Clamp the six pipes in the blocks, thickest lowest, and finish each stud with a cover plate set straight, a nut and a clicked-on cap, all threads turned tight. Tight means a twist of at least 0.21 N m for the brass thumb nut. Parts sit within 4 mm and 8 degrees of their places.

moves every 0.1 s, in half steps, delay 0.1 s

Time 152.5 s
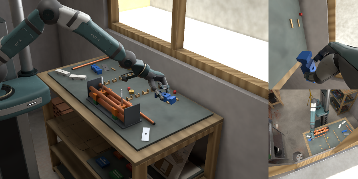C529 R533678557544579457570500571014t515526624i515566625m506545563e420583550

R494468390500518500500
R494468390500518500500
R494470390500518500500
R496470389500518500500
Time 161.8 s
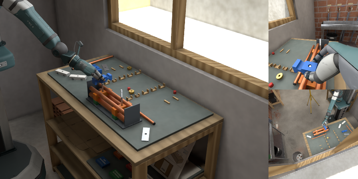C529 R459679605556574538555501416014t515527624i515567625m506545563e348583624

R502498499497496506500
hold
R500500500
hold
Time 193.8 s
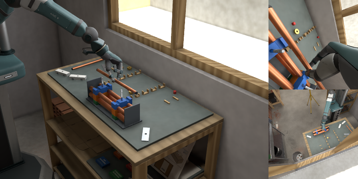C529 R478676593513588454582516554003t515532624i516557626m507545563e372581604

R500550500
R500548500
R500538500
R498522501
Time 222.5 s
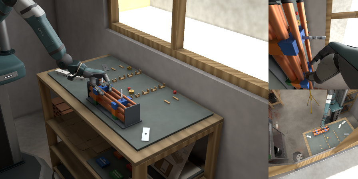C529 R465685586548570447583483553013t515527624i516567625m506543572e368577601

R462428561499488503500
R456444575497484504500
R453464583497482504500
R452482589498480505500
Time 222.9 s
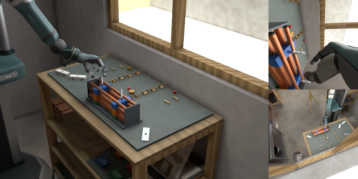C529 R458671598551570450578485560013t515526624i516567625m506544574e355567606

R451500591498480505500
R450512594497478504500
R451524591497478504500
R452534589497478504500
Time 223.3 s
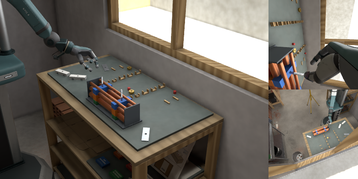C529 R448670617556570457569489571013t515526624i516567625m506544574e347563611

R453544588497478504500
R453548588497478504500
R453550586497478504500
R454550585496476502500
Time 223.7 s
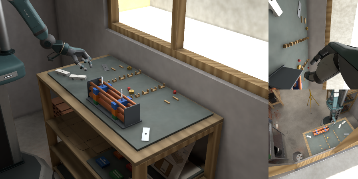C529 R438678635561571464557492582013t515526624i516567625m506544574e349564617

R454550585495476503500
R454548585497476504500
R452548584497476504500
R452550584496476502500
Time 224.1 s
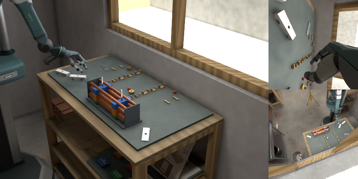C529 R429689652565571473543496590013t515526624i516567625m506544574e353569626

R453550583496476502500
R457548581496478502500
R463538567497482504500
R471528549499486503500
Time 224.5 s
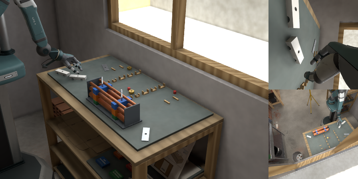C529 R420699669568571482527499596013t515526624i516567625m506544574e357575637

R483514527500492500500
R492504511
hold
hold
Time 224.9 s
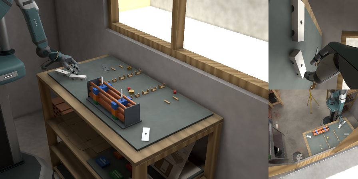C529 R416703676568571485521500598014t515526624i516567625m506544574e358578641

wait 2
Rt500491500i499510500
hold
R500500500i500508500
hold
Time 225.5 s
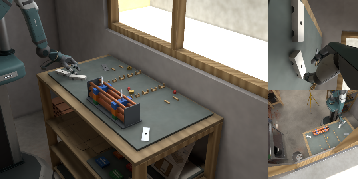C529 R416703676568572486521500598023t515521624i515574625m506544574e358578641

hold
hold
R500510500
R499528503
R499538503
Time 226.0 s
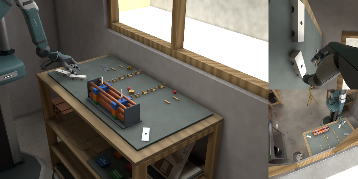C529 R416704676568572486521500598027t515518624i515576625m506544574e358578642

R500538500
R500526500
R500512500
hold
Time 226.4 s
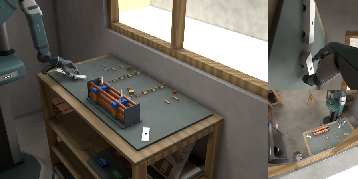C529 R416711676568572486520500598027t515518624i515576625m506544574e363584645

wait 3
Rt500505500i500496500
hold
Rt500505500i500496500
Rt500504500i500496500
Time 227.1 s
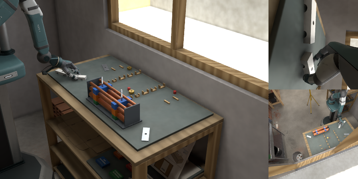C529 R416711676568572486520500598023t515521624i515574625m506544574e363584645

Rt500504500i500496500
Ri500496500
Rt500504500i500496500
Rt500504500i499496500
Rt500499500i499500500
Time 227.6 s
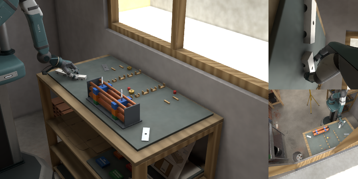C529 R416711676568572486520500598016t515525624i516569625m506544574e363584645

Rt500503499i500497499
Rt500507498i501493498m500500497
Rt501510498i502490498
R500494500m500500497
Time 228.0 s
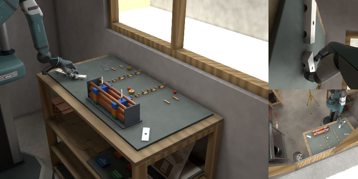C529 R416711676568572486520500598014t515526624i515568625m506544573e363584645

R500482500t501510498i501491498m500500497
R506464490500502500500i501490498m500500497
R516448474500508500500m500500497
R530440455500512500500m500500497
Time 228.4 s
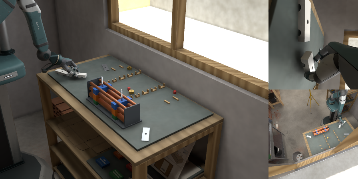C529 R417706675568572485522500598013t515527624i516567625m506544569e361581643

R540438438500518500500
R547438430500520500500m500500497
R551438426500520500500
R551440426500520500500m500500497
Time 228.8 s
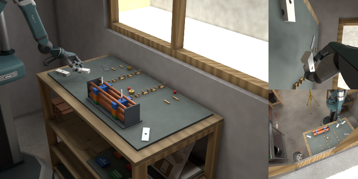C529 R425693662566572477534500594013t515527624i516567625m506544566e356572632

R553440425500520500500
R552440423500520500500
R550440424500520500500m500501499
R551442421499520498500
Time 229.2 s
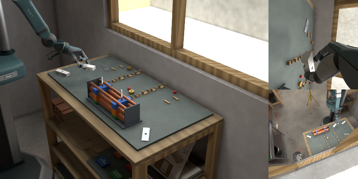C529 R436681647561572468547500588013t515527624i516567625m506544563e350566622

R553446420497518499500
R556454417498518501500
R556460414500520500500
R558470413500520500500
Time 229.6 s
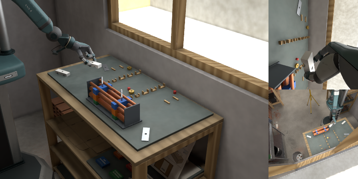C529 R447670630556572459559500581014t515527624i516567625m506545563e346563616

R558478413499520498500
R559486410499518498500
R558492408499518498500
R560500408500518500500
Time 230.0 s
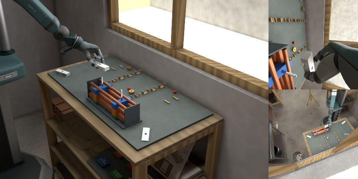C529 R459666612550572452569500572014t515527624i516567625m506545563e350564611

R560506408500518500500
R559510410500516500500
R559512410499516498500
R557512411499514498500
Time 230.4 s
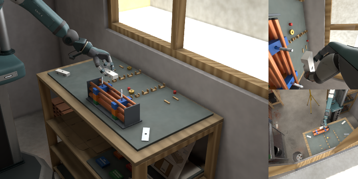C529 R471667593543572446578500563014t515527624i516567625m506545563e359570606

R559512410499514498500
R551512421500512500500
R540508438499510498500
R523504463
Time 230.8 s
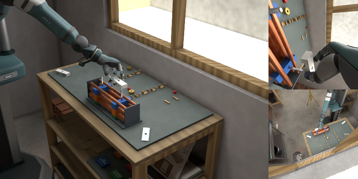C529 R482670575538572442583500555014t515527624i516567625m506545563e368577599

R509502482
R502500495500500500500
hold
hold
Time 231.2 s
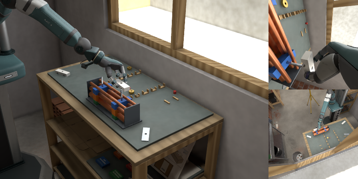C529 R484670572538572441584500554014t515527624i516567625m506545563e370580597

R498512501502500499500
R499524498502502499500
R499532498
R499532498
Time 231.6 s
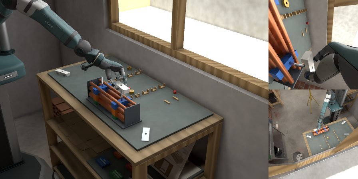C529 R484674572537572442585499553014t515527624i516567625m506545563e371581597

R500530500505504502500
R502524499512508505500
R504512498519514510500
R504500498525520514500
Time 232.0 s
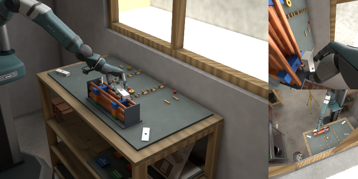C529 R484680571533576445587499550014t515527624i516567625m506545563e374584596

R504494498529524512500
R503496496529524512500
R503498496528526510500
R503498496527526508500
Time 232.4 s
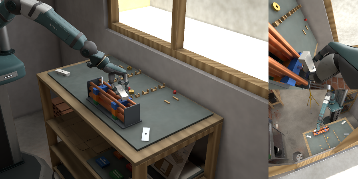C529 R485680571517589457594498534014t515527624i516567625m506545563e375586595

R503496496526528507500
R501496497526528507500
R501498497525530505500
R501498497526530502500
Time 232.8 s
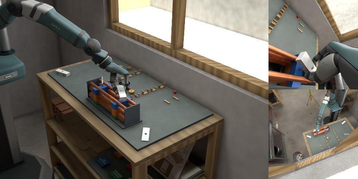C529 R485680571505596473599498513014t515527624i516567626m506545563e377588594

R501498497525530500500
R501498497524530499500
R500498496523530497500
R500498496523532497500
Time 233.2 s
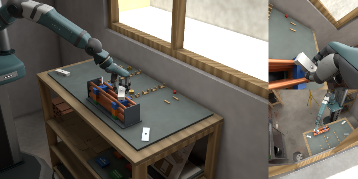C529 R485680571501600490600498490014t514527624i516567626m506545563e377589593

R498498496523532497500
R498500496522532495500
R498500496521530493500
R496500497522530491500
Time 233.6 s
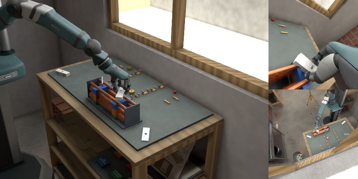C529 R485680571504600507594498467014t514527624i516567626m506545563e377589592

R496500497521532489500
R496500497521530489500
R496500497522530486500
R496500497521530484500
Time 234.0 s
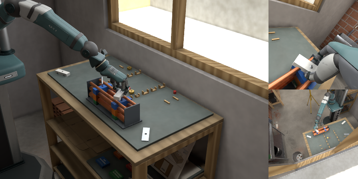C529 R484680571515597520585498447014t514527624i516567626m506545563e376587591

R495500498521528484500
R495502498520528483500t503509498i501490497
R495502498521526480500
R495502498520524478500
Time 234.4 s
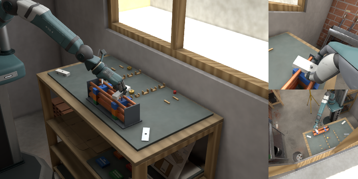C529 R484680570532590530571498430014t515527624i515567625m506545563e374585591

R496502500520524478500
R496504500521522475500
R496504500520520474500
R496504500520518474500
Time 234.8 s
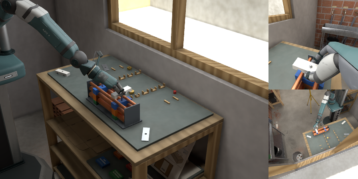C529 R484680571552577535558498419014t515527624i515567625m506545563e373584591

R496504500516514478500
R497504499511510483500
R500502500503502494500
R500498500497496506500
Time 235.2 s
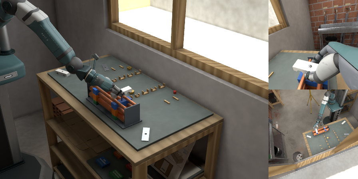C529 R484680570566565537550499413014t516527624i515567625m506545563e374585591

R503496501490492515500
R504496500489490517500
R503496501490490516500
R503498501493492513500
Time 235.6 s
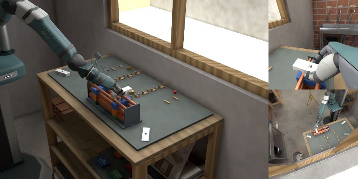C529 R484680570557574536555498417014t516527624i515567625m506545563e373585591

hold
Rt500510498
hold
hold
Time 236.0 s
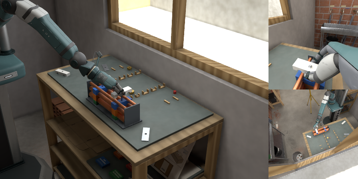C529 R484680571553577536557499418014t516527624i515567625m506545563e373584591

Rt501515496i502486496
R500502500499500503500t501517495i502484495
R500506500t501518495i502483495
R499508498499498503500
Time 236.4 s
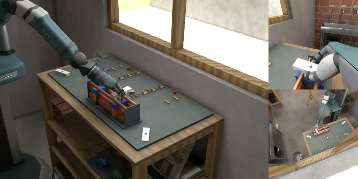C529 R484680571552577536558499418013t515527624i515566625m506545563e373584591

R499508498
R500510500500500500500
R500510500
R500510500
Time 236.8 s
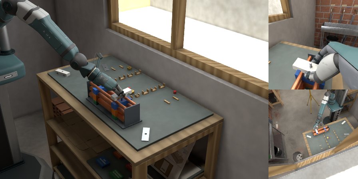C529 R484682571551578536558499418013t515527624i515566625m506545563e374585591

R499510498
R500510500
R500510500
R500510500
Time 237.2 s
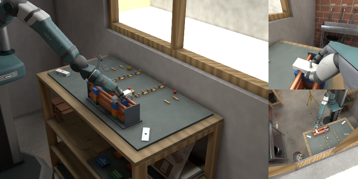C529 R484685570551578536558500418013t515527624i515566625m506545563e375587591

R500510500
R500510500
R500510500
R499510498
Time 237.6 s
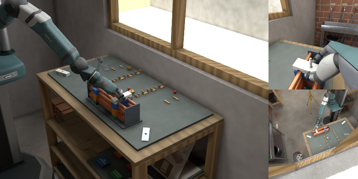C529 R484687570551578536558499418013t515527624i515566625m506545563e376588590

R499508498
hold
hold
Rt500513497i502487497
Rt500505499i501495499
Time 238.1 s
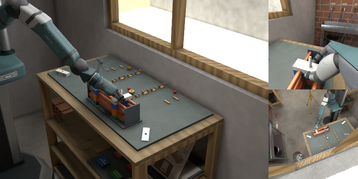C529 R484688570552578536558499418013t515527624i515566625m506545563e376589590

Rt500499500i500501500
Rt500497500i500503500
Rt500495500i500505500
Rt500492500i500508500m500499505
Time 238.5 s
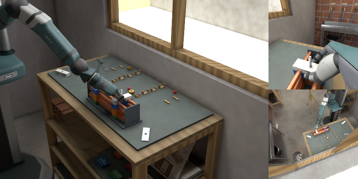C529 R484688570551578536558499418017t515525624i515569625m506545563e376589590

Ri500506500m500498507
Rt500496500i500503500m500499509
hold
Rm500501504
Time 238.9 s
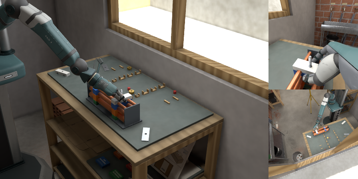C529 R484688570551578536558499418026t515518624i515575625m506543571e376589590

R497496499m500500502
R484480490500502500500m500500502
R466462482500504500500
R446448492496500502500
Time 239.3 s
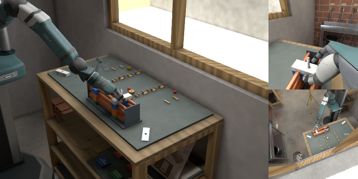C529 R482685569552578535557499418026t515518624i515575625m506543574e375587590

R433442515491494505500
R433452549489484508500
R437468578485476510500
R442484592483470511500
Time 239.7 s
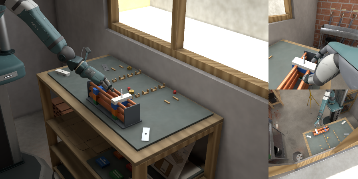C529 R468675574547582533563496422026t515518624i515575625m506543574e364575593

R442490596483470511500
R441494599484468508500
R440500601484466508500
R442506600484466508500
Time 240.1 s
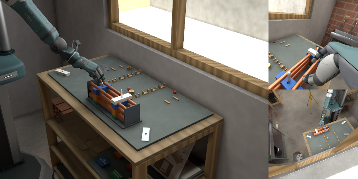C529 R455673593534588532578492438026t515518624i515575625m506543574e354567600

R444512600484464508500
R445520597483464507500
R444524595483464507500
R446526594485464506500
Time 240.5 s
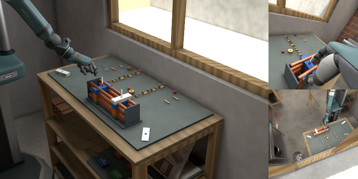C529 R443677612522594527592490461026t515518624i515575625m506543574e348564606

R447526593484464504500
R448528591484464504500
R449528588486464503500
R448526586486464503500
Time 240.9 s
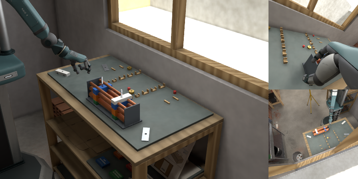C529 R432682630513597521599489488026t515518624i515575625m506543574e346563612

R448526586486464503500
R449526583488464502500
R451526582487462500500
R450524581487462500500
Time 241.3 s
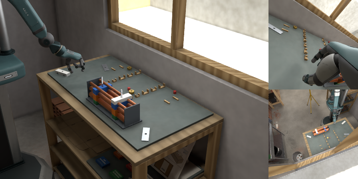C529 R421688647507599513598491515026t515518624i515575625m506543574e346563618

R449524579488464499500
R449524579488464499500
R451524580488464499500
R451522578487464498500
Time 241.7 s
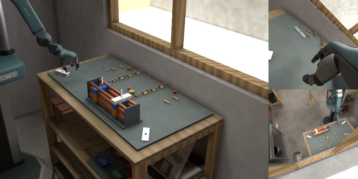C529 R411693662505600505591493542026t515518624i515575625m506543574e347565625

R450522576489462497500
R448524577489464497500
R448524577489464497500
R450524576489464497500
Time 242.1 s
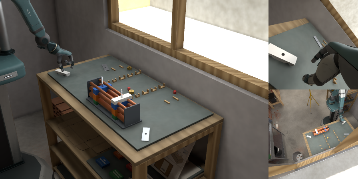C529 R401698677507600498576496565026t515518624i515575625m506543574e347567633

R450522573489464497500
R457518561492470497500
R468514546495478498500
R480508526
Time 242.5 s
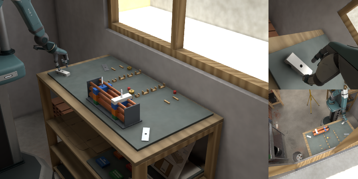C529 R393702690511599492558500581026t515518624i515575625m506543574e346570641

R489502510500496500500
hold
hold
hold
R500500500
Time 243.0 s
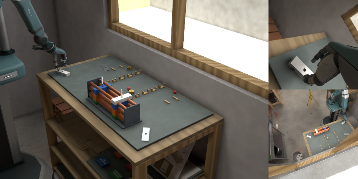C529 R391703692512599492555500583026t515518624i515575625m506543574e346571643

R500510500
R502526499
R503536501
R503536501
